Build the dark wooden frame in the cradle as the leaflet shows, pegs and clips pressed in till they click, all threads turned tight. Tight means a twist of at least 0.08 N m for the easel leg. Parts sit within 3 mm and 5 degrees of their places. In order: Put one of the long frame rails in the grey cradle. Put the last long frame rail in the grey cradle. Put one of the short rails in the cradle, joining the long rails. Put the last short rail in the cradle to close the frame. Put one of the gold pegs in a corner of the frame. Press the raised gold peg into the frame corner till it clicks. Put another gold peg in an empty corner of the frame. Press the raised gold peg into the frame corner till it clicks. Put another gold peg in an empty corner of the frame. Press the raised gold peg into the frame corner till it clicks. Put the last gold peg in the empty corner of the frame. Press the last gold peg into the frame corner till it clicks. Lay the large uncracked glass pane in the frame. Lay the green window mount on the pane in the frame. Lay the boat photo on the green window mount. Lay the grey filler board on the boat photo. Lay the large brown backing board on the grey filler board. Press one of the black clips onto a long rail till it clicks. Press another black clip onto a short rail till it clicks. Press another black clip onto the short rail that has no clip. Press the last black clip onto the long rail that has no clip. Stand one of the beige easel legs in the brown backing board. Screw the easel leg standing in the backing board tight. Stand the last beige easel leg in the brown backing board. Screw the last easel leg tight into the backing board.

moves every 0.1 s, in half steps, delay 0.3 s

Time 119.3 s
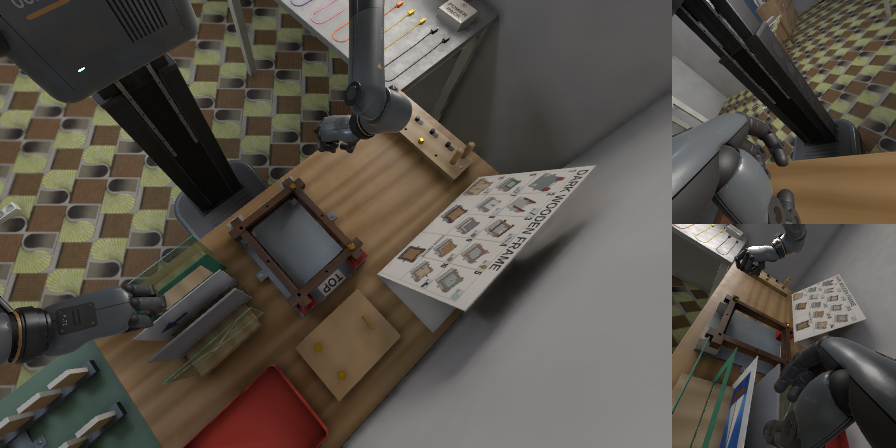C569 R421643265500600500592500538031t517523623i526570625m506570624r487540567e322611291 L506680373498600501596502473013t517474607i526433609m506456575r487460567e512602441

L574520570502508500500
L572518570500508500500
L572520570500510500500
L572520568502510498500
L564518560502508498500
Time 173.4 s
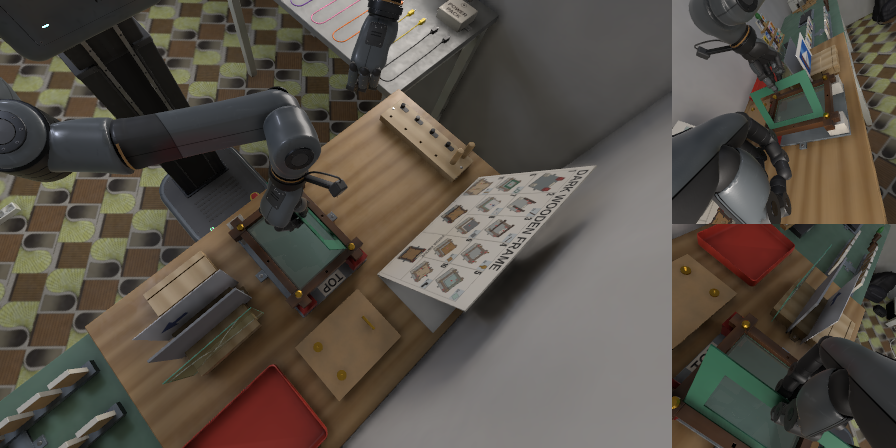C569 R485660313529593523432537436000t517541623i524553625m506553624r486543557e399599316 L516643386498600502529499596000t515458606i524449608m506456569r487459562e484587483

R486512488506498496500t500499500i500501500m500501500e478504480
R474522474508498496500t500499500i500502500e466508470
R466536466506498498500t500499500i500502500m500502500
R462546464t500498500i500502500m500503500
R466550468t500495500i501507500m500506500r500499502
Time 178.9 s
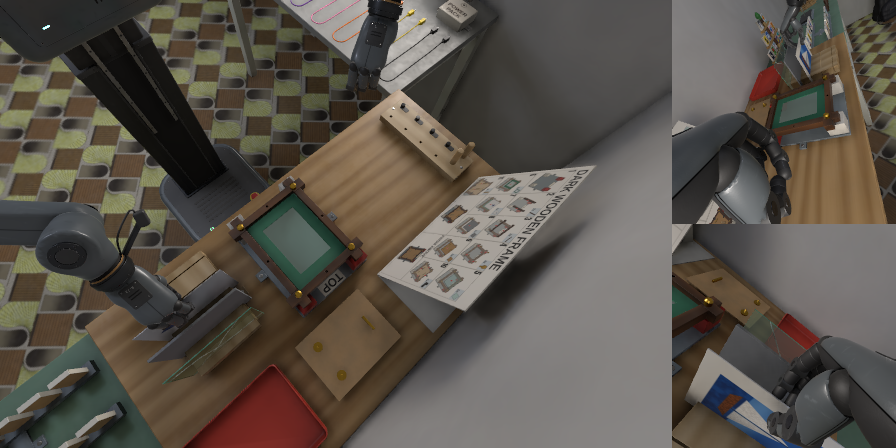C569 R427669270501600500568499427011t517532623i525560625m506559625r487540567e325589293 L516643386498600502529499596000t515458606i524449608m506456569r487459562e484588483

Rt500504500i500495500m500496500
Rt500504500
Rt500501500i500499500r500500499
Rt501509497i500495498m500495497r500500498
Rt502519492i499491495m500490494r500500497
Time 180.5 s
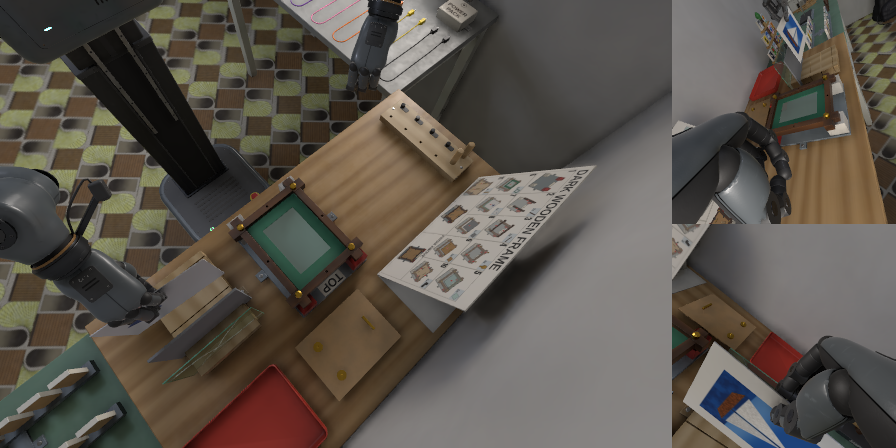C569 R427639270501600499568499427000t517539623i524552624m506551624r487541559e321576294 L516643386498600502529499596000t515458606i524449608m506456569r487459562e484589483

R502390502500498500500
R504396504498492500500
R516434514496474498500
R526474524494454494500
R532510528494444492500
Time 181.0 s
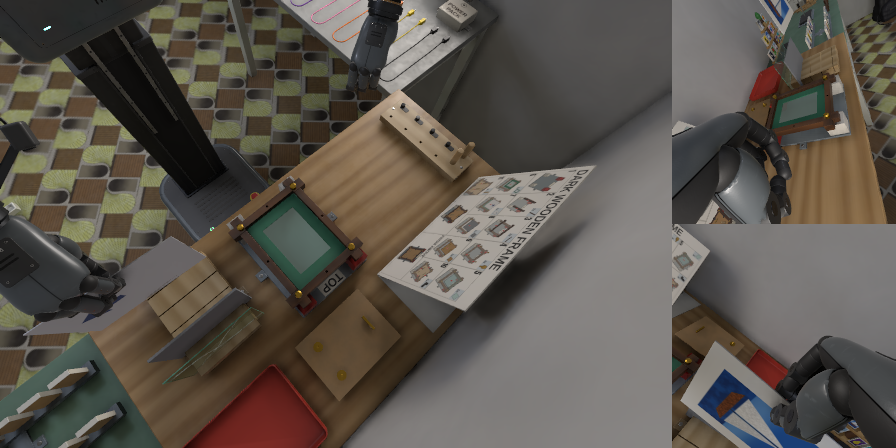C569 R428609271501600499569499428000t517539623i524552624m506551624r487542556e319564296 L516643385498600502529499596000t515458606i524449608m506456569r487459562e484588483

R534530528494442490500e502508498
R536540530496442490500e504508496
R540544536496442488500
R550554544498448484500
R558564550498452480500
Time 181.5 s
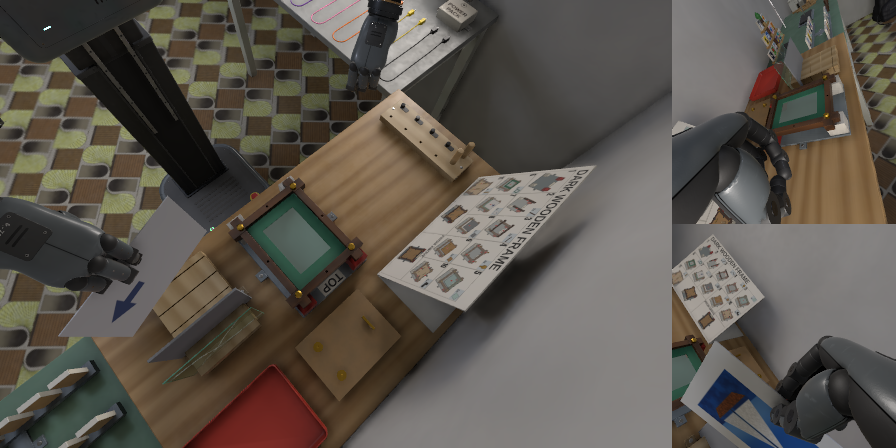C569 R435607277508600496593491466000t517539623i524552624m506551624r487542556e319563297 L516643385498600502529499596000t515458606i524449608m506456569r487459562e484588483

R560570552500458480500
R560570552502462480500
R562570554502466480500
R562568554504470480500
R562568554506472480500
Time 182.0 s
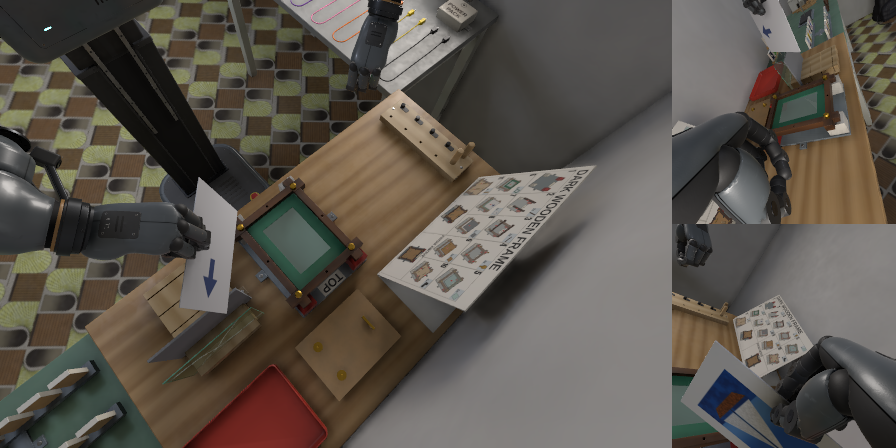C569 R451623291525597503596475510000t517539623i524552624m506551624r487542556e326572293 L516643386498600502529499596000t515458606i524449608m506456569r487459562e484588484

R562566552504474480500e560572500
R556564548504476482500e556576508
R550556542506480484500e550578516
R532546528504488490500
R516534514502494494500
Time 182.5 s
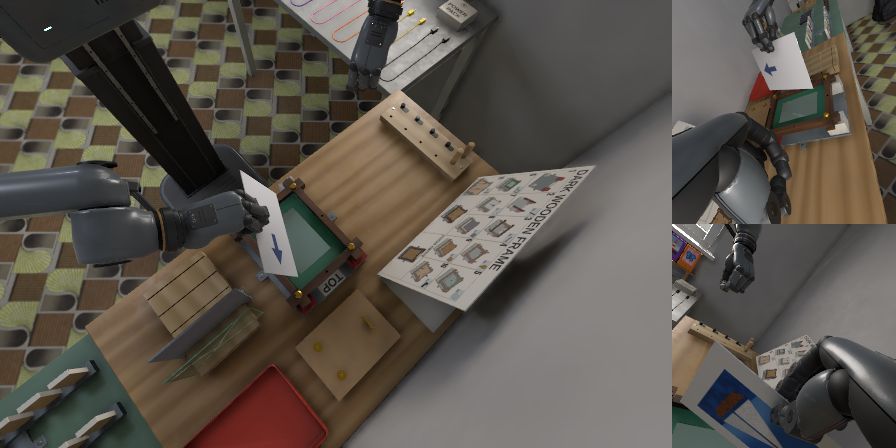C569 R468642306539591516584458534000t517539623i524552624m506551624r487542556e342590290 L516643386498600502529499596000t515458606i524449608m506456569r487459562e484588484

R504518504
hold
Li500500499
hold
R500502500
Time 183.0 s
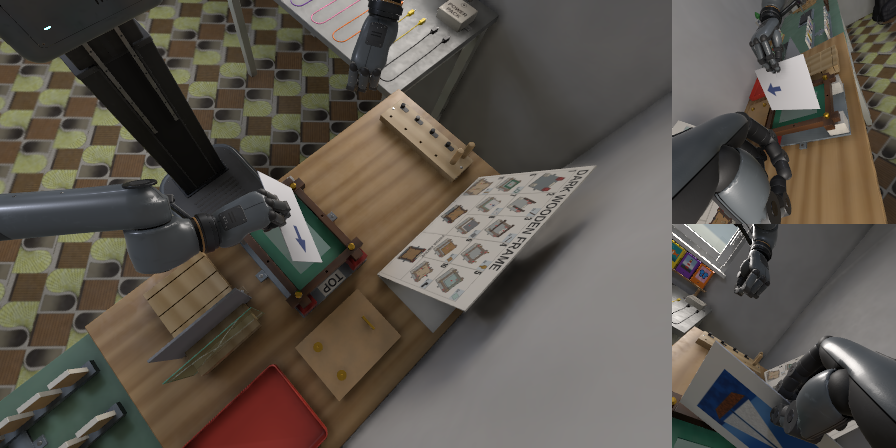C569 R475651311544587522578451540000t517539623i524552624m506551624r487542556e350604294 L516643386498600502529499596000t515458606i524449608m506456569r487459562e484588484

R500514500498494498500 Li500501500
R502526500496490496500
R502532500496492496500
R504532500498492498500
R512520500498488498500
R520506504498482500500
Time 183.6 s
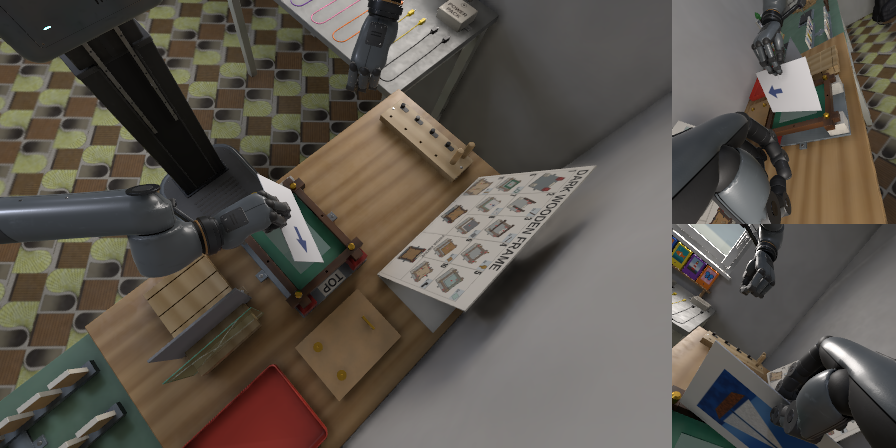C569 R475654311544587522575450543000t517539623i524552624m506551624r487542556e351607295 L516643386498600502529499596000t515458606i524449608m506456569r487459562e484588483

R522498506500478500500t504523490i499487495m500488493r500501500
R524500506500478500500
R524500504500478500500
R524498504500478500500
R520502508500484500500
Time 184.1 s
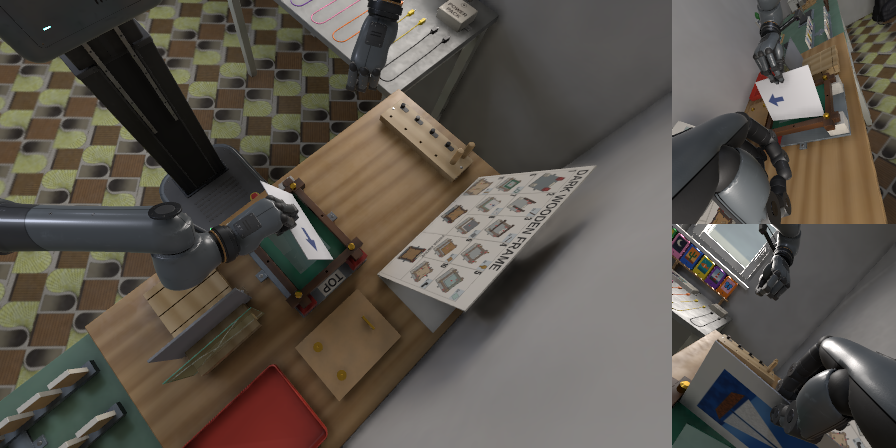C569 R479659312542587527568450554000t517539623i524552624m506551624r486542556e359613299 L516643386498600502529499596000t515458606i524449608m506456569r487459562e484588483

R516506510500492500500
R508508506
R504510502
hold
hold
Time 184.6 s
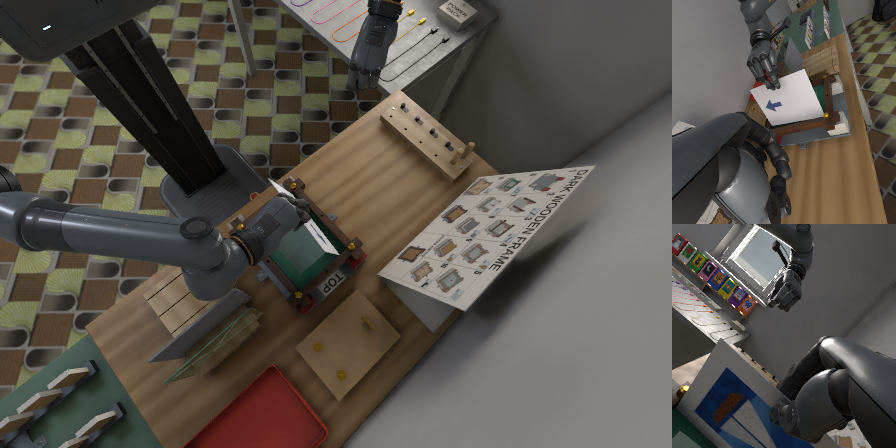C569 R484658314538586534558449564000t517540623i524553625m506550624r486543556e372613303 L516643386498600502529499596000t515458606i524449608m506456569r487459562e484588483

R498506498
R496502494
R494498492e494492492
R494494492
R496494496
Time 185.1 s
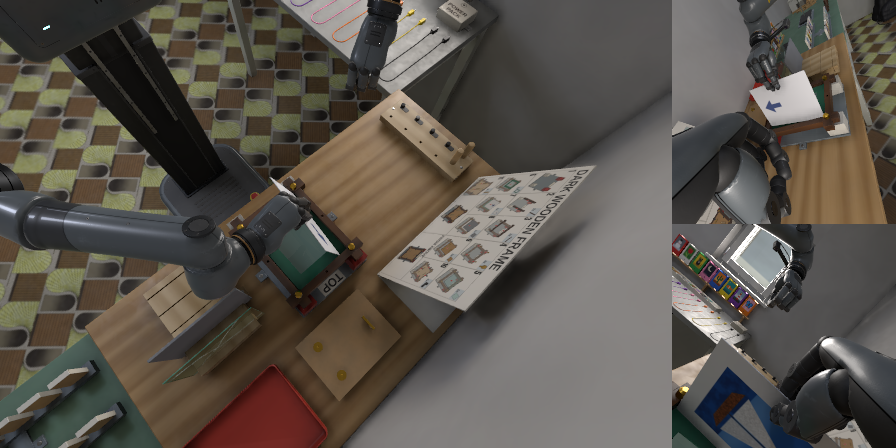C569 R484658314537586534558450564000t517540623i524553625m506550624r486543556e372613303 L516643386498600501529499596000t515458606i524449608m506456569r487459562e484588483

hold
hold
hold
R498502498502496496500
R498506498506492490500
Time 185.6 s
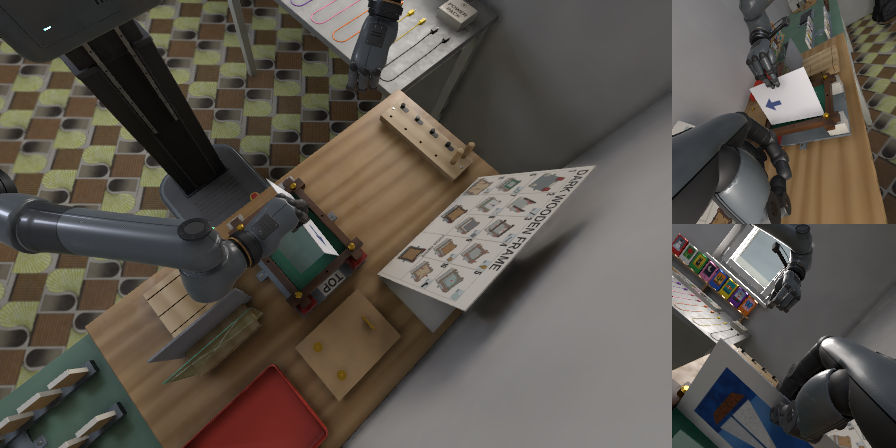C569 R483657313537586534558450564000t517540623i524553625m506550624r486543556e371611301 L516643386498600502529499596000t515458606i524449608m506456569r487459562e484588484

R500508498508490488500t503522490i499485493m500490494
R500508500508490490500
R504506504506492492500
R508506508
R506504506
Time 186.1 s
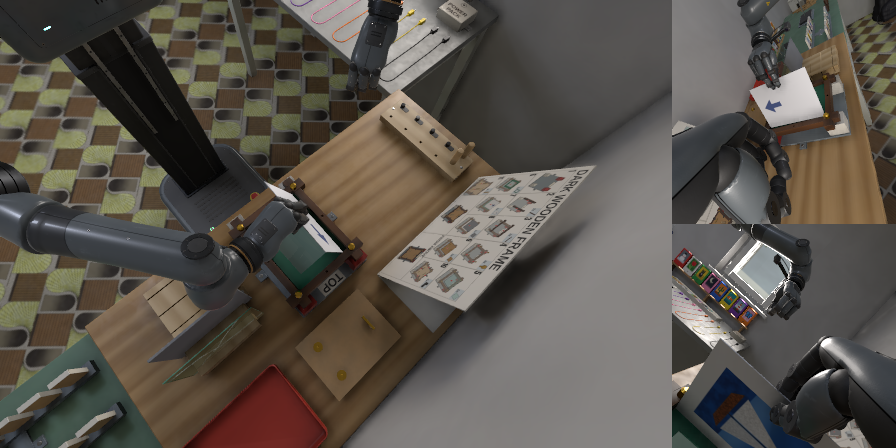C569 R483658313541582540551443565000t517539623i524552625m506550624r486543556e373614304 L516643386498600502529499596000t515458606i524449608m506456569r487459562e484588484

hold
hold
hold
hold
R500502500502500498500t502517493i499489495m500492495
Rt500506498i500496499m500497499
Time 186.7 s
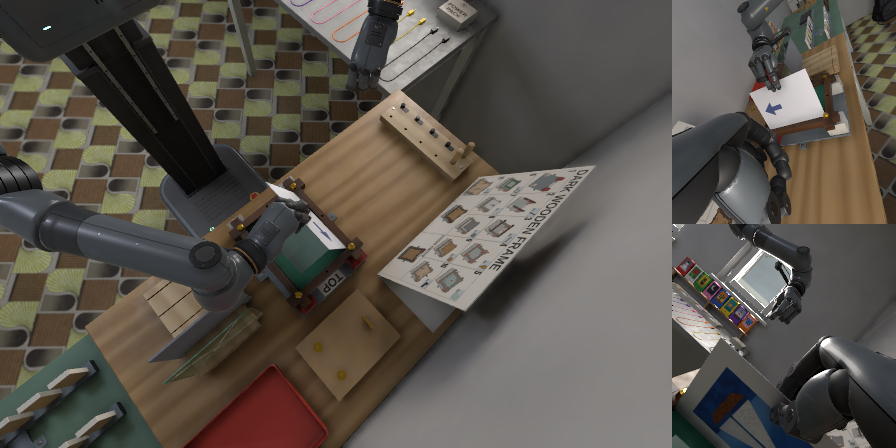C569 R484659314542580543548441565000t517540623i524553625m506550624r486543556e376615306 L516643386498600502529499596000t515458606i524449608m506456569r487459562e484588483

R496504496496506508500t500499500i500501500m500501500
R494508492488512518500t500499500i500501500m500501500
R490512490486516522500t500498500i500502500m500502500
R488514488488518522500t500498500i500502500m500502500
R478524478492514516500t500494500i501507500m500507500r500499502e474486482
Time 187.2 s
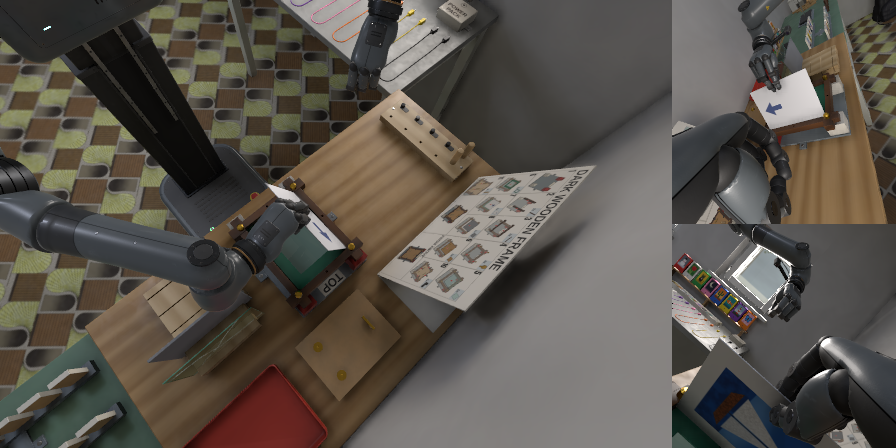C569 R484660313540583540552444564000t517538623i524554625m506552625r486543556e375615305 L516643386498600502529499596000t515458606i524449608m506456569r487459562e484588483

R468536470496506508500t500487500i501512499m500515499r500499505
R464548466t500487501i501512500m500514500r500499505
R466554468r500499505
R474556476r500499505
R480556482i500501500r500499504
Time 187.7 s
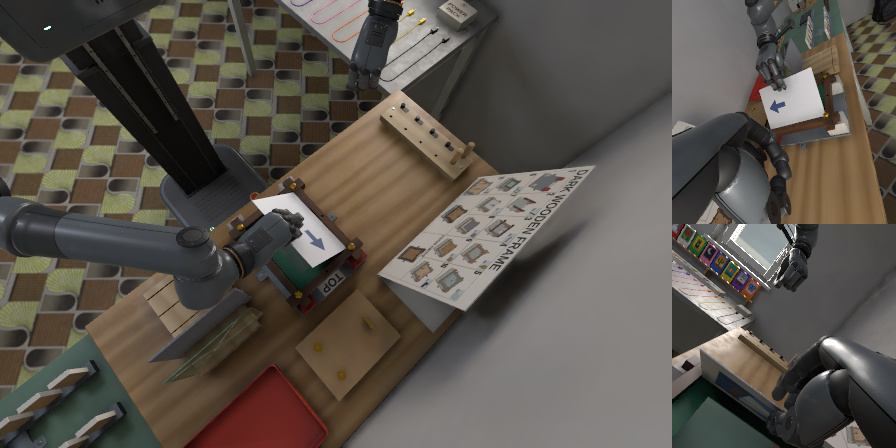C569 R477667307531591529566458562017t517529623i525563624m506562624r487542560e368612301 L516643386498600501529499596000t515458606i524449608m506456569r487459562e484588484

R486542488r500499503
R490528490
R490512492
R488504490r500500501
R486500486
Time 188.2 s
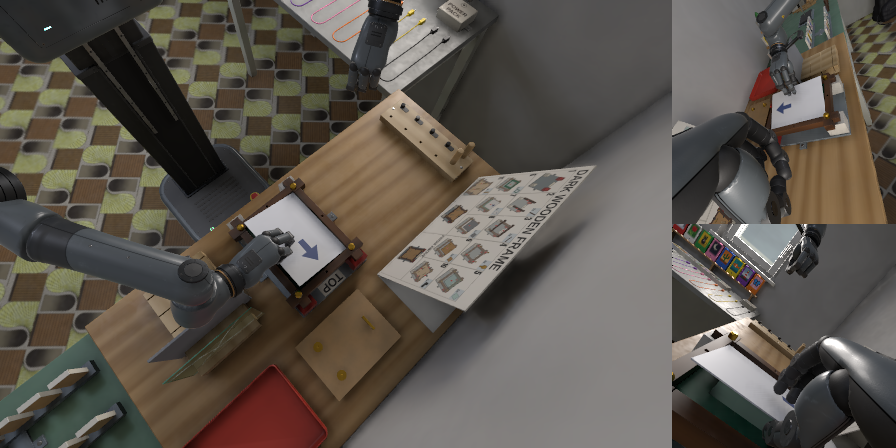C569 R471681301531590529566457562030t517522624i525568625m506568624r487540566e368617304 L516643386498600502529499596000t515458606i524449608m506456569r487459562e484588484

R486500488t499499500e492494492
R492500494e494494494
hold
R500500500
hold
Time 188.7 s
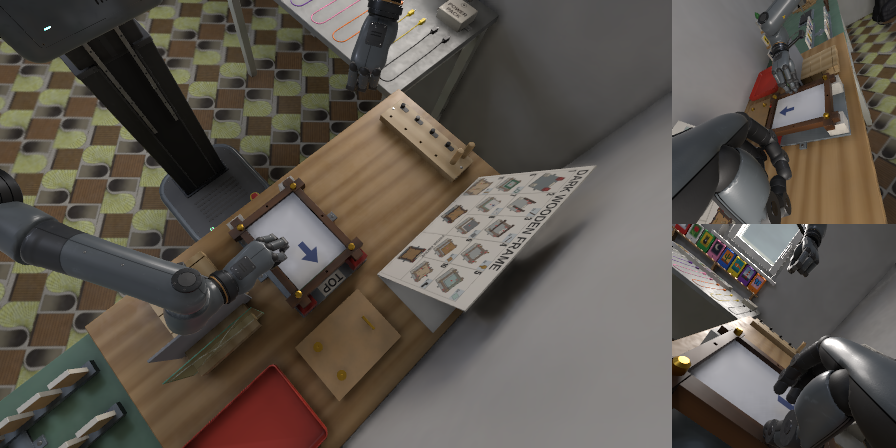C569 R468682298531590529566457562029t517523624i525568625m506568624r487540567e367617303 L516643386498600501529499596000t515458606i524449608m506456569r487459562e484588484

R500496500t500498500i500501500m500501500
R500476500t500497500
R500452500t500499500
R500424500t500502500
R498406498500502500500t500503500e462462474
R488408486498516502500e444452468
R476422476496530506500
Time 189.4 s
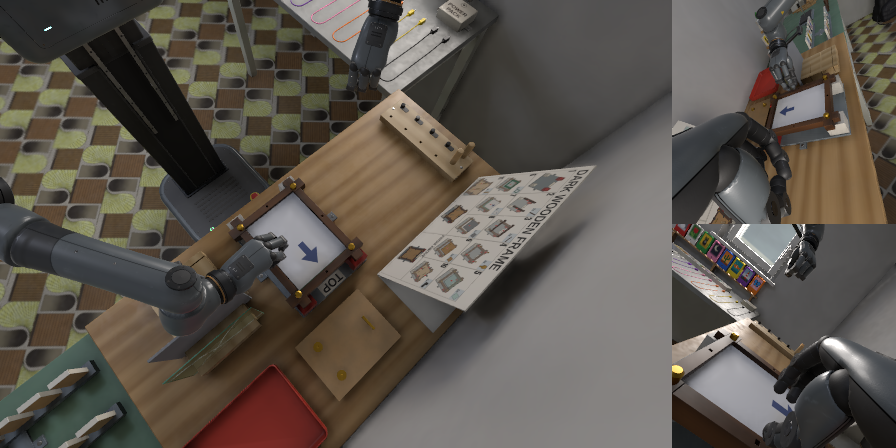C569 R468677298531591529566458562032t517521624i526569625m506569624r487540567e364616301 L516643385498600502529499596000t515458606i524449608m506456569r487459562e484588483

R466454466494542510500
R462484460494552514500
R460498456494556514500
R460500456496554514500
R464500458498552514500
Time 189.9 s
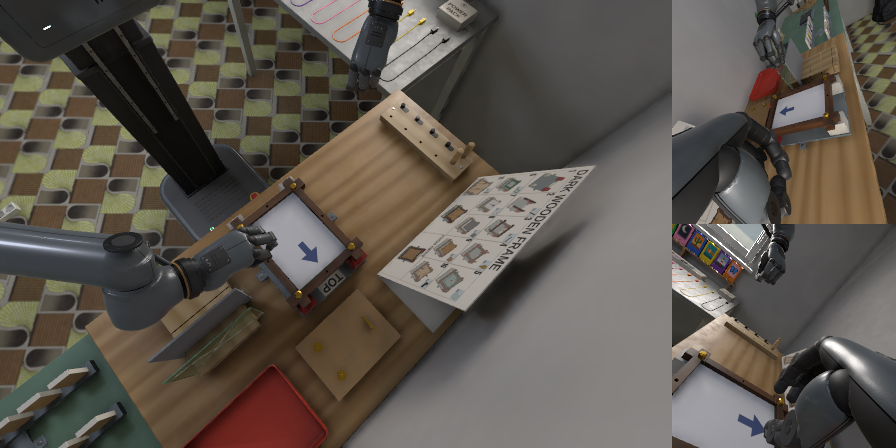C569 R464656293532593519579463549029t517524624i526569625m506569625r487540567e348603294 L516643386498600502529499596000t515458606i524449608m506456569r487459562e484588483

R466498460500552514500
R466498462500552512500
R462500456500554514500
R462500452502556514500
R464500450504556514500
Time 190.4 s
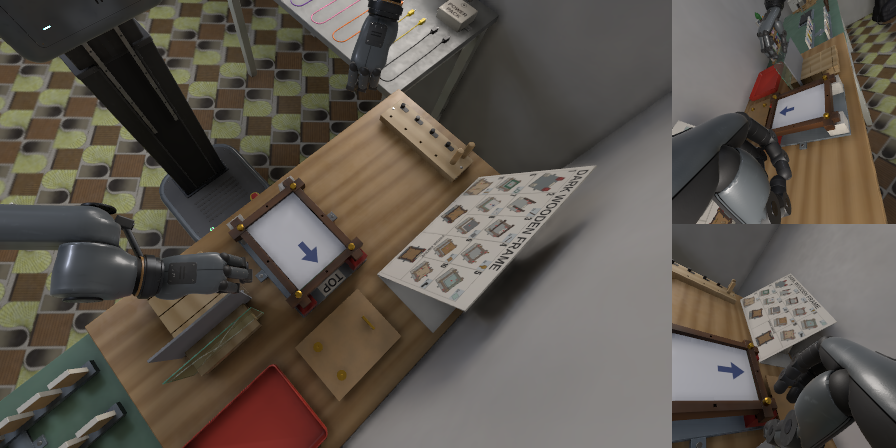C569 R453656281523597501597477504029t517524624i526569625m506569625r487540567e334590291 L516643386498600501529499596000t515458606i524449608m506456569r487459562e484588483

R464500452506556514500
R464500452508556514500
R466502456508552512500
R470508460508546510500
R480518474506530508500
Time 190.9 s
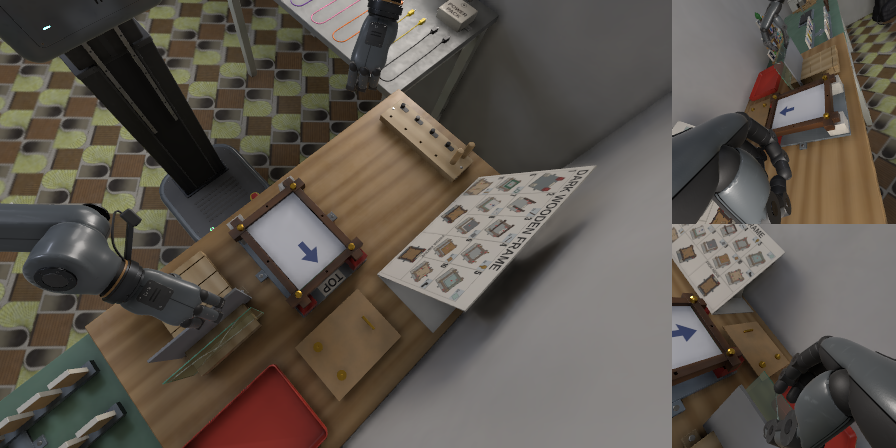C569 R442656268509600495588490454029t517524624i526569625m506569625r487540567e329596294 L516643386498600502529499596000t515458606i524449608m506456569r487459562e484588483

R492528490502512504500
R498524498
hold
hold
hold
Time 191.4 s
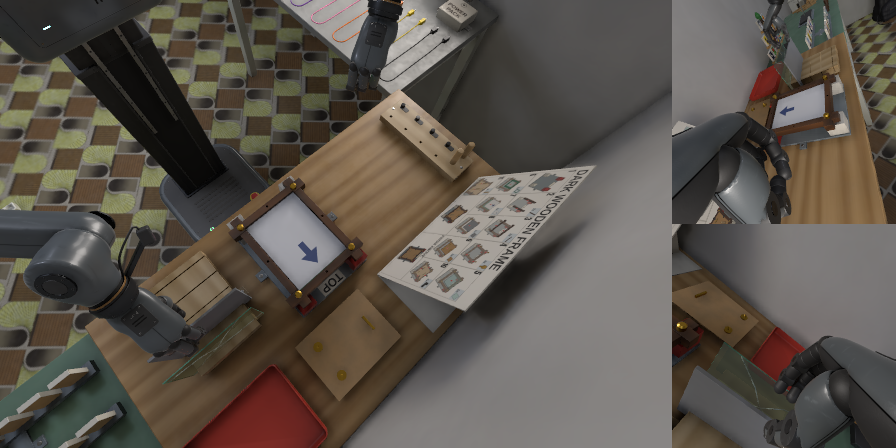C569 R436659260500600500568500427029t517524624i526569625m506569625r487540567e331598294 L516643385498600502529499596000t515458606i524449608m506456569r487459562e484588483

R500514502t500505500i500495500m500496500
R500530504t500506500i499494500m500495500
R500534504i499494500m500495500e504512502
R502528504t500505500i499494500m500495500e504510502
R500522502t500505500i499494500m500495500e504508502
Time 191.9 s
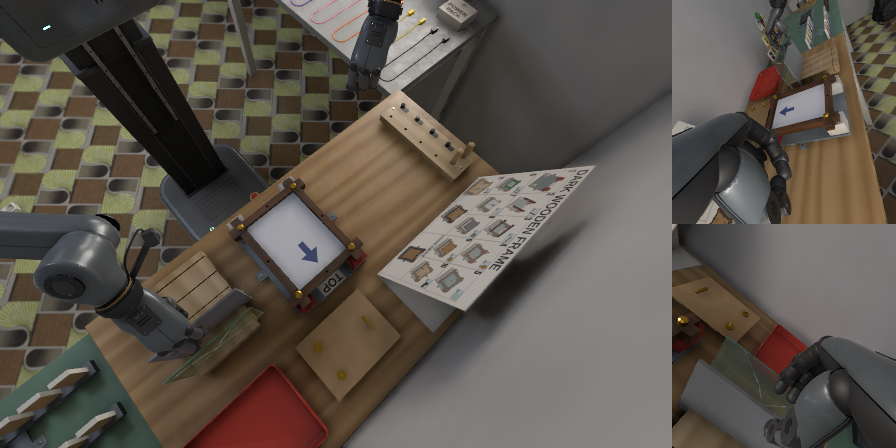C569 R435663260500600500569500427025t517526624i525567625m506568625r487540567e331599294 L516643386498600502529499596000t515458606i524449608m506456569r487459562e484588483

R500516502t500505500i499494500m500495500
R500510500t500505500i499493500m500495500
R500506500t500505500i499493500m500495500
Rt500505500m500495500
Rt500501500i500497499m500495500
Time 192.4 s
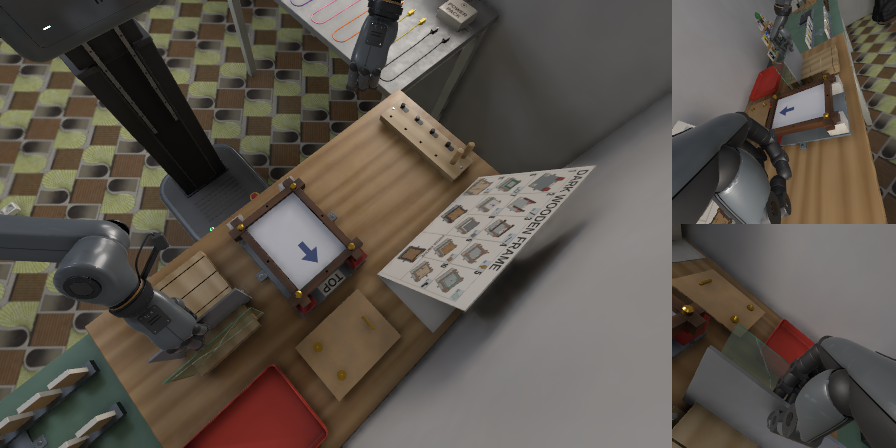C569 R436669261500600499569500427009t517534624i524558625m506560625r487540567e332602295 L516643386498600502529499596000t515458606i524449608m506456569r487459562e484588483

Rt500502499i500496499m500499500
Rt501512496i499491497m500497498r500500499
R500502500t503522491i499487495m500493495r500500497
Rt504528488i499484493m500489494
R500496500r500500497
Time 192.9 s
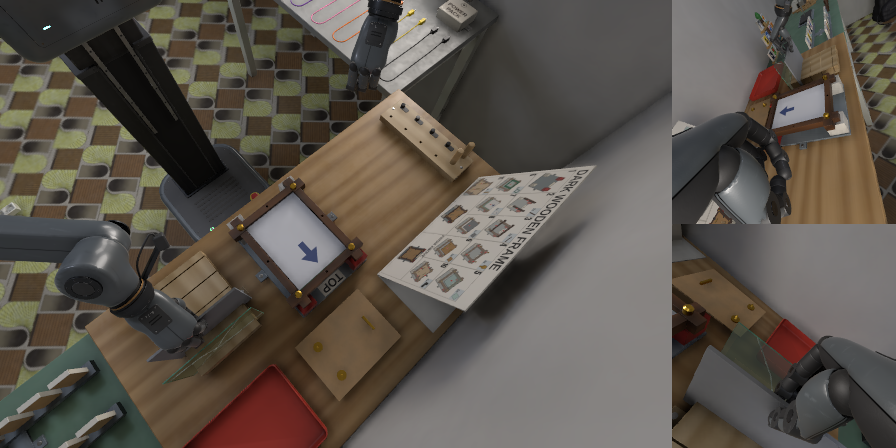C569 R436670260500600499569500427003t517535624i524554626m506554625r487540567e332603295 L516643386498600502529499596000t515458606i524449608m506456569r487459562e484588483

R500478502i499484493m500491495r500500497
R500452500r500500497
R500424500r500500497
R500402502500502500500
R506394508500506502500r500500497
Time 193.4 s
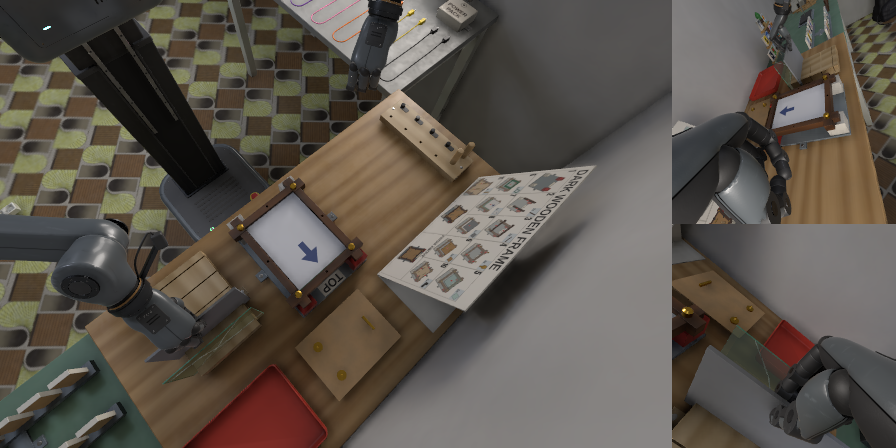C569 R436667261500600499569500427000t516538623i524553625m506553624r487540562e332602295 L516643385498600502529499596000t515458606i524449608m506456569r487459562e484588483

R514404516502512504500e514460488
R536438534508530506500e552484486
R558476552512546508500r500501498e592510488
R570500562514554508500
R570510564514554506500
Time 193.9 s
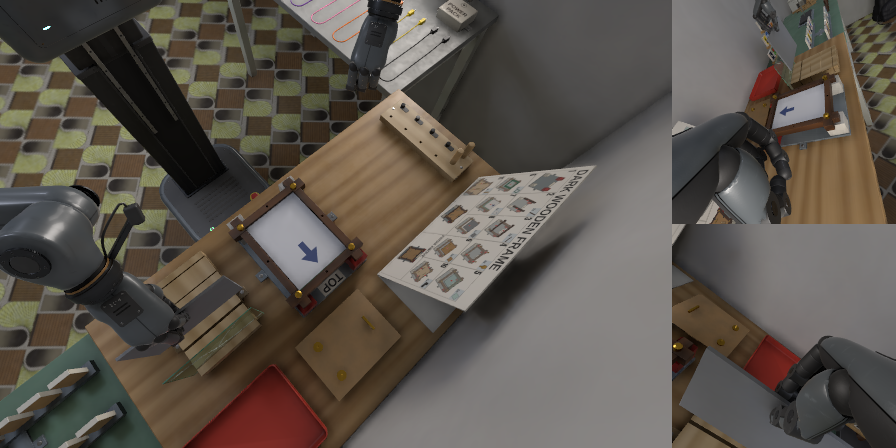C569 R438642263499600500562501422000t516538623i524553625m506554624r487540558e331592292 L516643386498600502529499596000t515458606i524449608m506456569r487459562e484588483

R568516566514554506500r500502499
R564514564514554504500
R562514566516556502500
R562514564516556500500
R564516564514554498500e590512544
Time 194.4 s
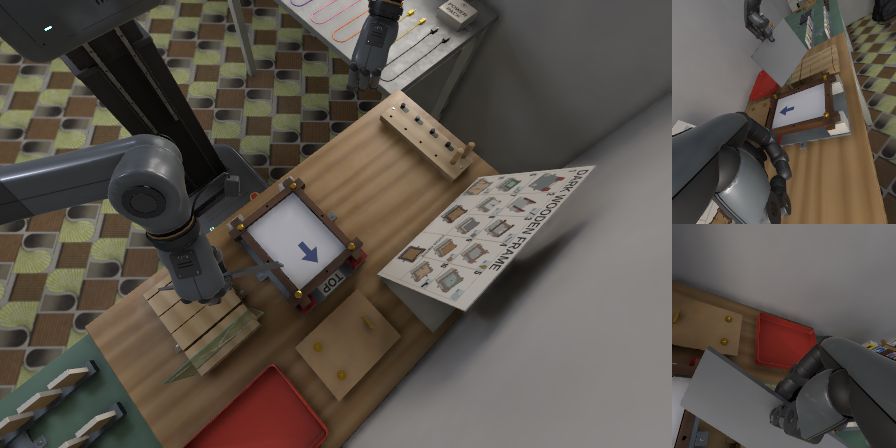C569 R456643280497599516517516403000t516538623i524553625m506554624r486542556e359597293 L516643386498600502529499596000t515458606i524449608m506456569r487459562e484588483

R564516564514554496500e582508548
R556514558512550494500e568508546
R546512550510542494500
R530516532508528496500
R516520518504516496500
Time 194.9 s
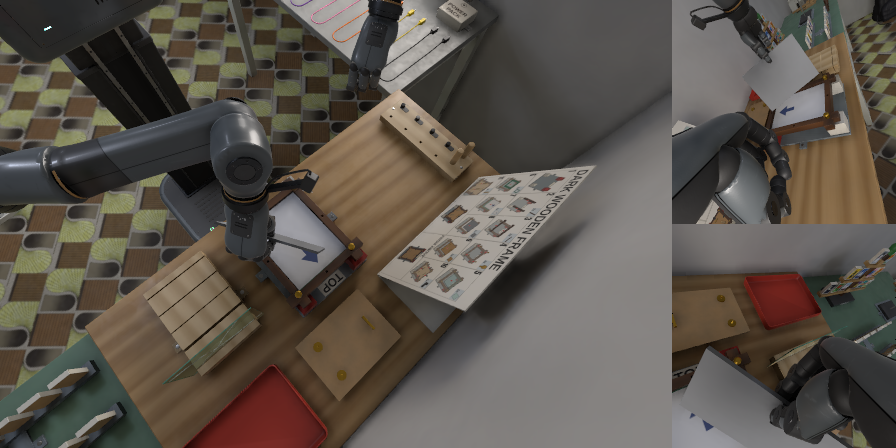C569 R474647298510595528467530411000t516538623i524553625m506554624r486543556e385602304 L516643386498600502529499596000t515458606i524449608m506456569r487459562e484588483

R506514506502506498500
hold
R500498500
hold
hold
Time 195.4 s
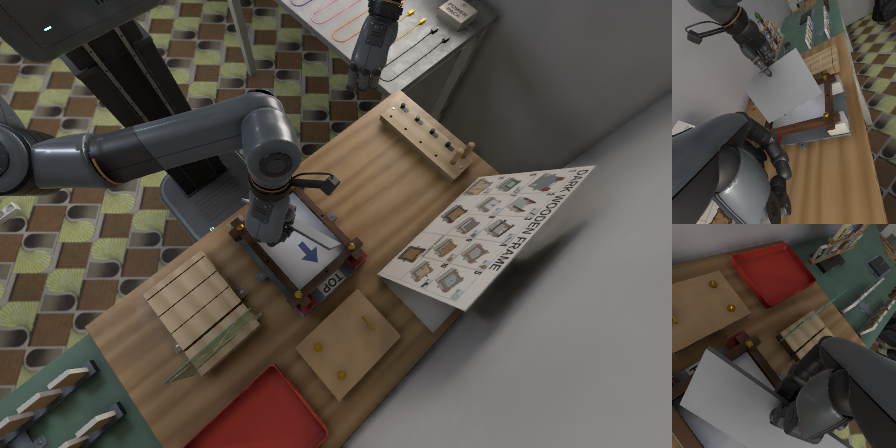C569 R480651305518594530451535420000t516538623i524553625m506554624r486543556e393604312 L516643386498600502529499596000t515458606i524449608m506456569r487459562e484588484

hold
R500512494502502498500
R502526488506504496500
R502532490506504496500
R502530498504506496500
R504518508502512498500
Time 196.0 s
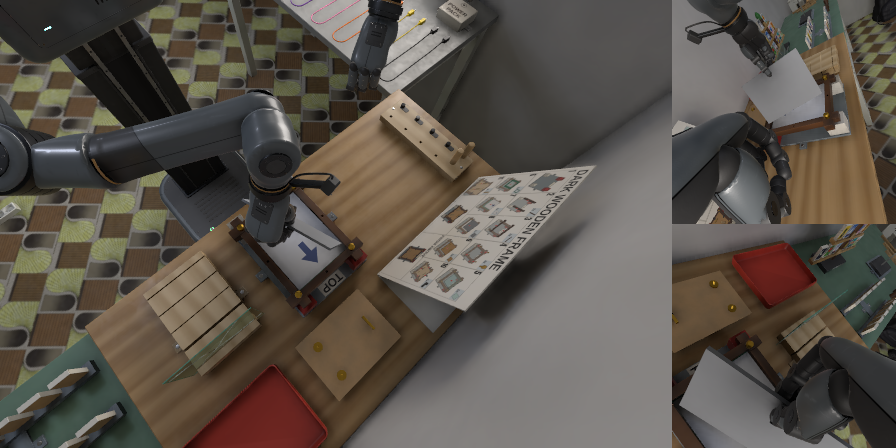C569 R480652305519593530451536420000t516538623i524553625m506554624r486543556e393604312 L516643386498600502529499596000t515458606i524449608m506456569r487459562e484588483

R506506518500518500500
R506500524498522500500
R506500524500522500500
R506500522500522500500e512492508
R506500524500520500500e512482502
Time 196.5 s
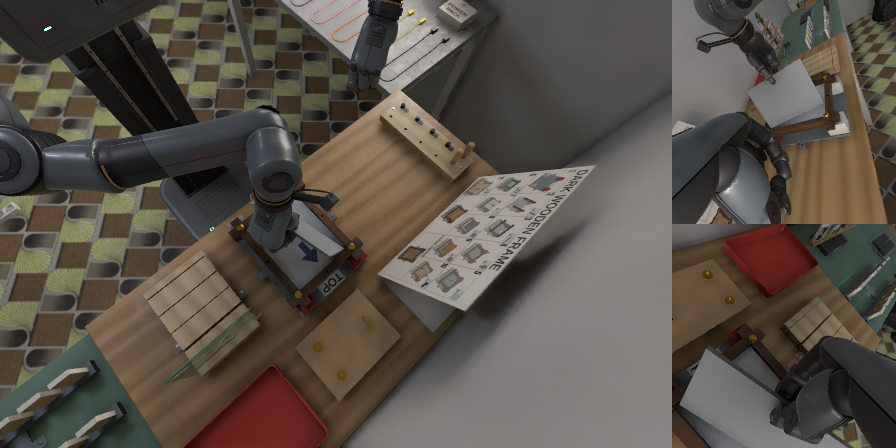C569 R482658305524592532445540426000t516538623i524553625m506554624r486543556e394607314 L516643385498600502529499596000t515458606i524449608m506456569r487459562e484588483

R508502520500514500500e512484502
R510504516500508500500e512490506
Re508494504
R502500504
hold
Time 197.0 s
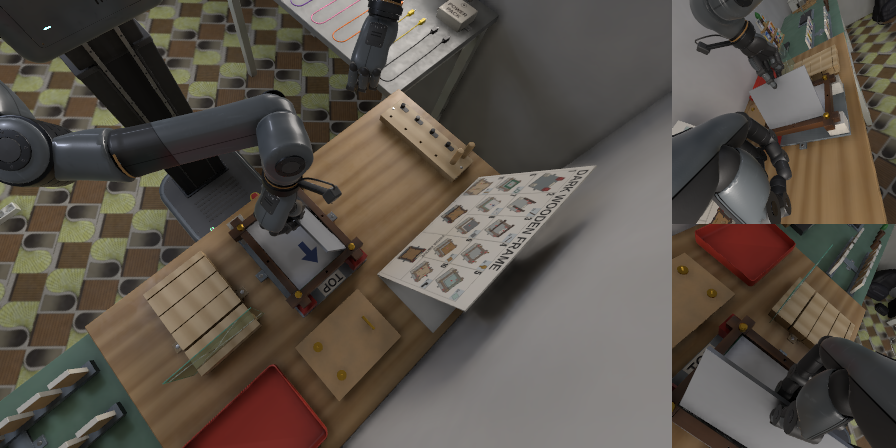C569 R484658311529592526432539438000t516538623i524553625m506554624r486543556e397605316 L516643385498600502529499596000t515458606i524449608m506456569r487459562e484588483

hold
R500502500502500498500t503513496i499491497m500496498
R498504498504500496500t501500500i500499500m500499500e492496488
R486514488504498496500t500499500i500501500m500501500
R476526476504496496500t500499500i500502500m500502500
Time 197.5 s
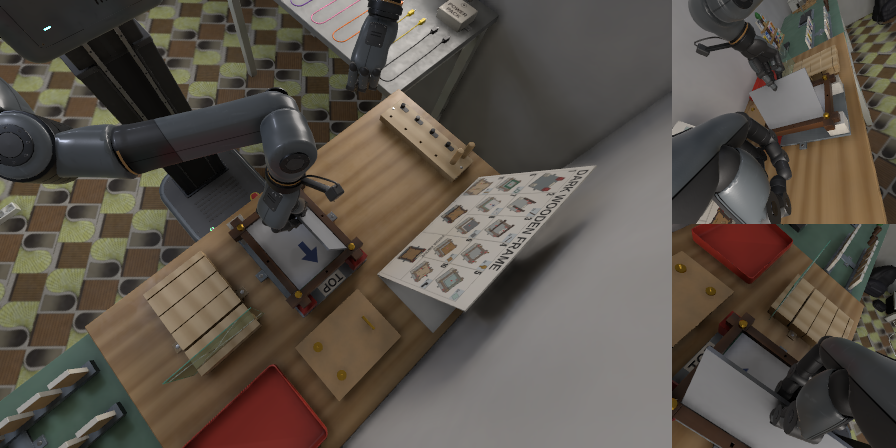C569 R485659312530592525431539439000t516538623i524553625m506554624r486543556e398605317 L516643385498600502529499596000t515458606i524449608m506456569r487459562e484588483

R468538470t500499500i500503500m500503500
R466546468t500498500m500503500
R470552472t500492499i501511498m500508500r500498504
R476556476t500487500i501515499m500513501r500497506
R482558484m500512501r500498507
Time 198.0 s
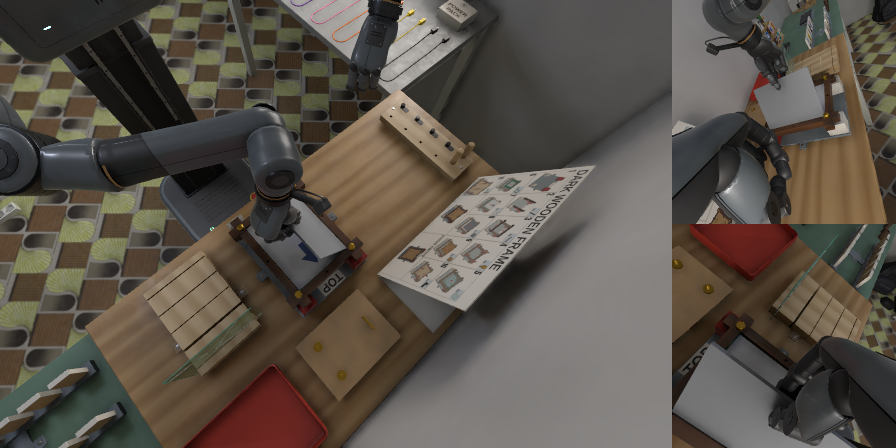C569 R480663308532590529434543439004t516535624i524556626m506556624r486543556e392607312 L516643386498600501529499596000t515458606i524449608m506456569r487459562e484588484

R486556486t500493500r500499506
R490540490m500503500r500500505
R488524492e492502496
R488510490
R488502488
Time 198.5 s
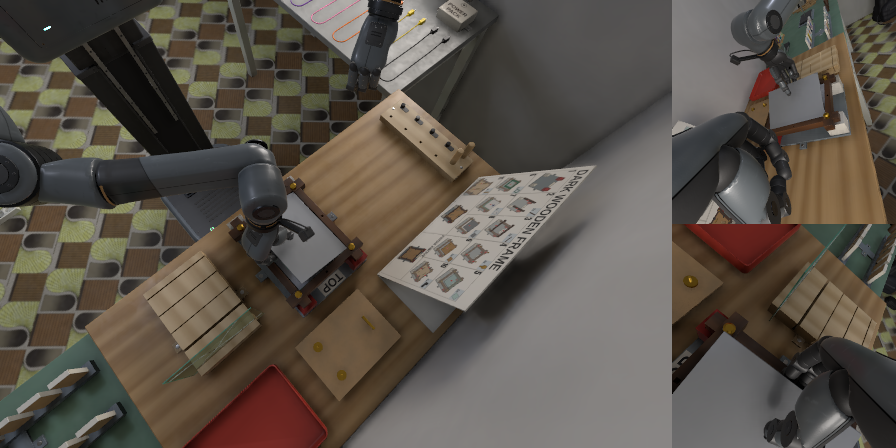C569 R474679302532590529434543439031t516523624i526571625m506570625r487540563e386613311 L516643386498600502529499596000t515458606i524449608m506456569r487459562e484588484

R488500490
R488498490
hold
hold
hold
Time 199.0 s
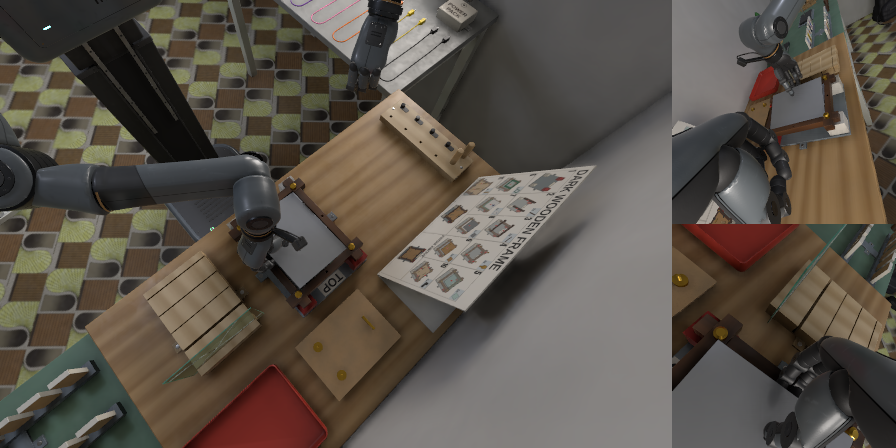C569 R471682300532590529434543439033t516522623i526571625m506571625r487540566e384614310 L516643386498600502529499596000t515458606i524449608m506456569r487459562e484588484

R500476500
R500456500
R498452500
R498462500
R500476498
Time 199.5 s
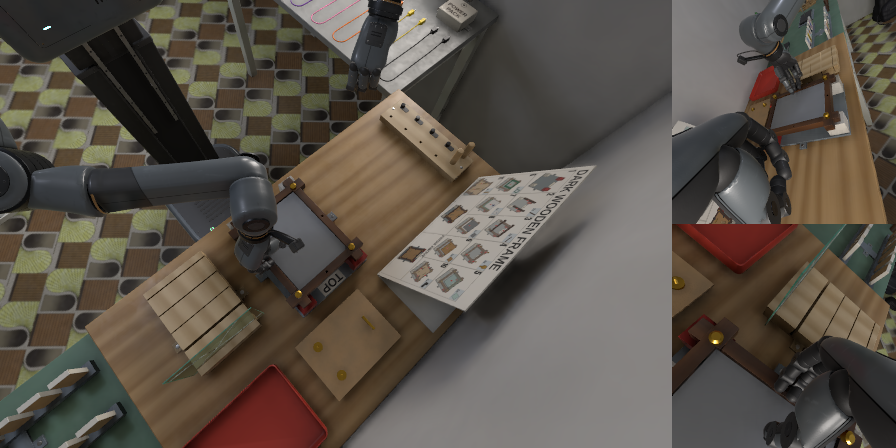C569 R470680299532590529434543439033t516522623i526571625m506571625r487540566e382613309 L516643386498600502529499596000t515458606i524449608m506456569r487459562e484588483

hold
hold
hold
Ri500502500
Rt500492502i501510502m500491495
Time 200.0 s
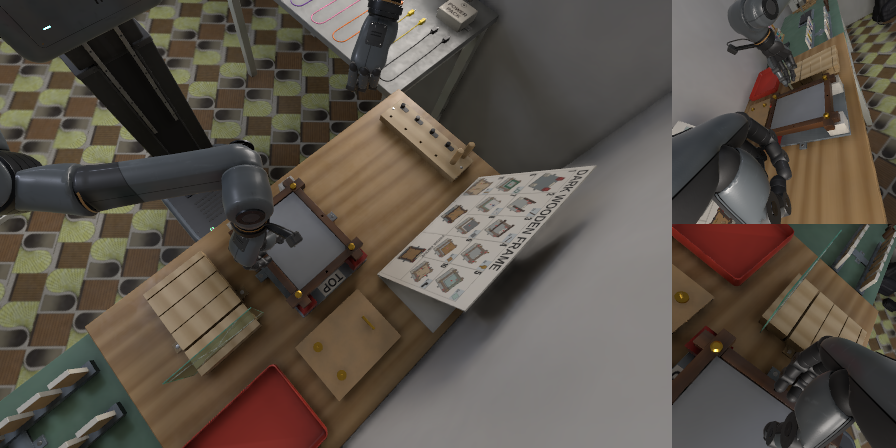C569 R470672299532590529434543439033t516522623i526571625m506571625r487540566e382611307 L516643386498600502529499596000t515458606i524449608m506456569r487459562e484588483

Rt500480502i502522502m500478479
Rt501471499i503527499m500474460
Rt501473497i502523497m500482461
hold
Rm500500488
Rm500501494
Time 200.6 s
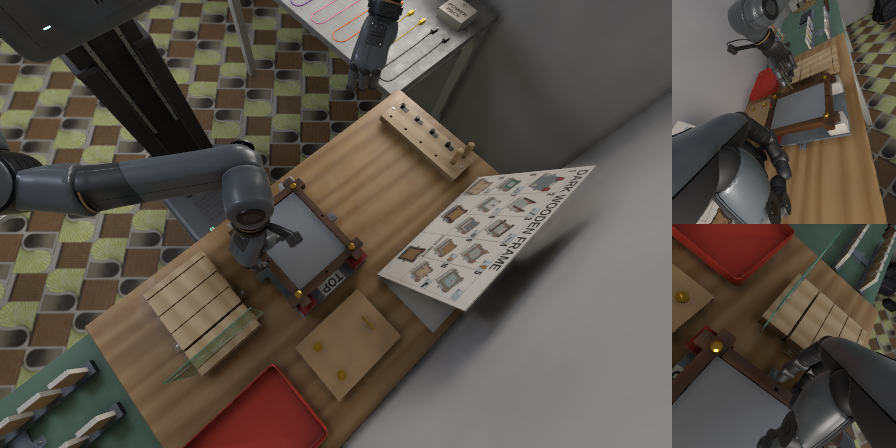C569 R470672299532590529434543439050t516504625i528592627m506549604r487540566e382611307 L516643386498600502529499596000t515458606i524449608m506456569r487459562e484588483

hold
R500488500t500505501i500495501
R500466500t500510502i499489501
R500438500t500515501i499489501
R498414500t500514496i499488497e498466482
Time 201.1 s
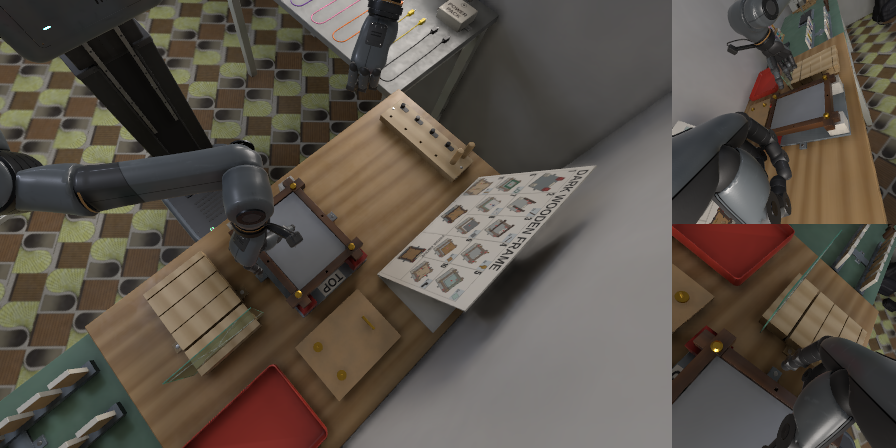C569 R470672299532590529434543439071t517487622i529605624m506544575r487540566e382611307 L516643386498600502529499596000t515458606i524449608m506456569r487459562e484588483

R498406500t500511492i499489491e500460480
R500412502t500511486i499488486
R500428502t500511487i499489487
R500446500t500511491i499489492e504474492
R500470500t500511496i499489497e500476492
